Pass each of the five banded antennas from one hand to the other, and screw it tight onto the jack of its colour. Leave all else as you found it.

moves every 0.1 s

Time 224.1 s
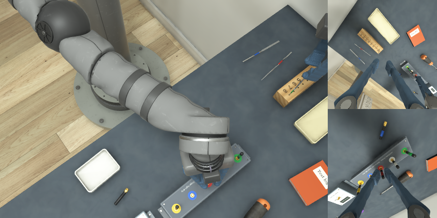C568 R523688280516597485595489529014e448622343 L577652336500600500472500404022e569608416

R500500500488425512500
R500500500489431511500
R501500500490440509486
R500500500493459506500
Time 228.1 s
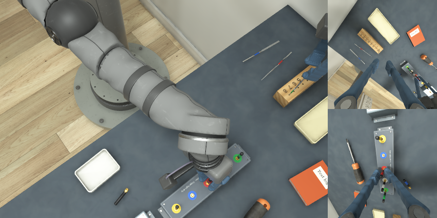C568 R523688280516597484433522571014e451625347 L577652336500600500472500404022e569608416

hold
R500500500498484502500
R500501500495468505500
R500502500492449508500
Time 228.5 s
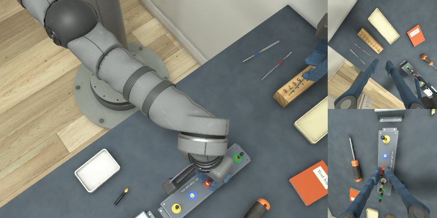C568 R523689280516597485421522557014e450625347 L577652336500600500472500404022e569608416

R500503500489437510500
R500503500488429511500
R500503500488426512500
R500503500488425512500
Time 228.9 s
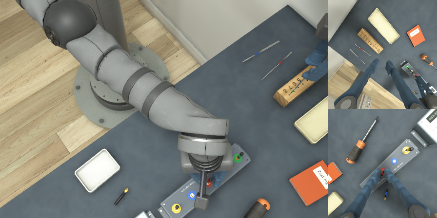C568 R523690280516597485402514486014e450625346 L577652336500600500472500404022e569608416

R500503500487425512500e495499495
R500503500487425512500
R500503500487425512500
R500503501488425512500
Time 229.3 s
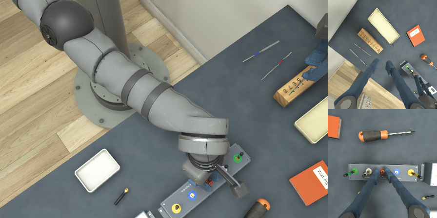C568 R523690280516597484442496419014e449625345 L577652336500600500472500404022e569608416

R500503500488424512500
R499503500488424512500
R500503500487424512500
R500503500487425512500
